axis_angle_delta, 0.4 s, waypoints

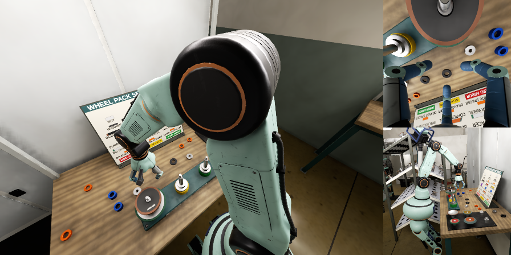R 368 154 989, -1 2 -100, 84 55 0, 61, tips 0 -41 143, 33 18 140, -33 18 140. Base. Head -36 44. Camera 38 161 1536, 58 -43 -69, -59 -80 0

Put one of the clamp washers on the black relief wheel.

position: 5.0 -2.4 -4.1; rotation: -0.43 -0.90 -0.11 0.4; gripper: 5.5; thumb: 0.0 0.1 -0.2; index: 0.0 0.1 -0.1; middle: 0.0 0.1 -0.1
base: 0.0 0.0 0.0
